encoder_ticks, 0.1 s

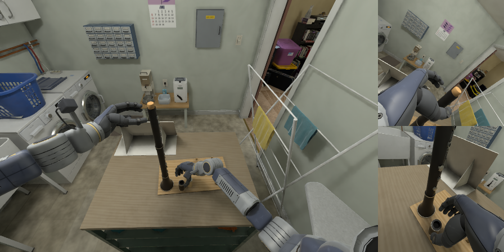R joints 23 27 -56 67 47 -48 -8, 512 -2 107, -17 30 -94, 86 50 0, 56, tips 15 11 124, 21 82 125, 4 82 125, -13 83 121, -27 84 110. L joints 72 91 -95 118 25 -17 147, 526 120 531, 34 -91 -25, -94 -35 1, 56, tips 15 -11 124, 24 -82 125, 7 -82 125, -10 -40 66, -21 -39 59. Torso joints 807. Base. Head -5 42. Camera 117 -6 835, 74 -6 -67, -9 -100 0
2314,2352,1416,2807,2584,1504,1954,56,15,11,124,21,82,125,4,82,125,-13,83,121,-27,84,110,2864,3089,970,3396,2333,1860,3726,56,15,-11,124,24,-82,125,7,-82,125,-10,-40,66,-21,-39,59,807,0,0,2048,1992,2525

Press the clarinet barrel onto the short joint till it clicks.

2299,2351,1420,2764,2604,1536,1924,48,15,16,124,21,78,125,4,77,125,-13,78,121,-27,80,110,2812,3050,977,3382,2310,1814,3717,48,15,-15,124,24,-77,125,7,-77,125,-10,-40,66,-21,-39,59,807,0,0,2048,1992,2525
